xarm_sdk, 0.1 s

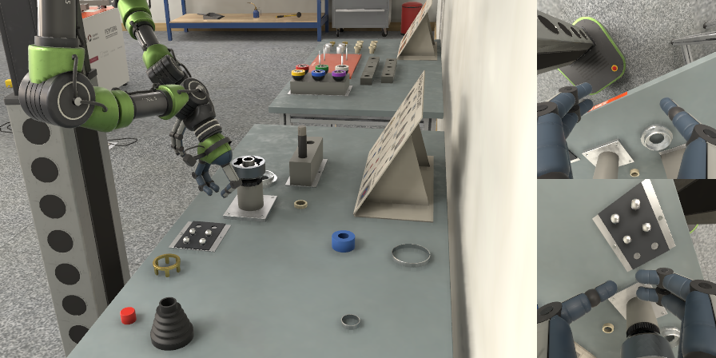R 258 -55 97, 0 1 -100, -83 56 0, 21, tips 0 -19 130, 12 18 131, -12 18 131. L 135 260 101, 0 0 -100, 65 76 0, 87, tips 0 53 145, 12 -51 147, -12 -51 147. Base. Camera 523 -1303 706, -11 91 -41, 99 9 -5
right.set_servo_cartesian([258.2, -55.3, 97.1, 179.9, 0.3, -124.4])
right.set_gripper_position(139)
right.move_thumb(0.0, -19.4, 129.7)
right.move_index(11.5, 18.4, 130.6)
right.move_middle(-11.5, 18.4, 130.8)
left.set_servo_cartesian([135.0, 260.2, 101.0, -179.8, 0.0, 139.5])
left.set_gripper_position(587)
left.move_thumb(0.0, 52.8, 145.1)
left.move_index(11.5, -51.4, 146.7)
left.move_middle(-11.5, -51.3, 146.8)
base.move(0.0, 0.0, 0.0)

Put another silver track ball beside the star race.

right.set_servo_cartesian([243.3, -73.6, 69.9, 179.9, 0.2, -137.4])
right.move_thumb(0.0, -19.4, 129.8)
right.move_index(11.5, 18.5, 130.5)
right.move_middle(-11.5, 18.9, 130.7)
left.set_servo_cartesian([135.1, 260.3, 100.9, -179.8, 0.0, 139.5])
left.set_gripper_position(589)
left.move_thumb(0.0, 52.7, 145.1)
left.move_index(11.5, -51.8, 146.7)
left.move_middle(-11.5, -52.0, 146.8)
base.move(0.2, 0.0, 0.0)
